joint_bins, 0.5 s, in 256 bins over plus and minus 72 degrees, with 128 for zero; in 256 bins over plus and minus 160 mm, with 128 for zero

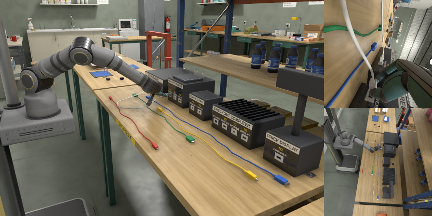R joints 46 56 36 82 -123 -45 0, 639 -47 42, 81 13 -58, -6 99 14, 3, tips 10 29 104, 15 51 105, 6 38 52. Torso joints 511. Base. Camera 67 -1182 444, 41 84 -35, 90 -44 0

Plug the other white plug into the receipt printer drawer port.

127 126 126 129 133 130 144 0 128 128 128 128 128 128 128 128 128 128 128 128 128
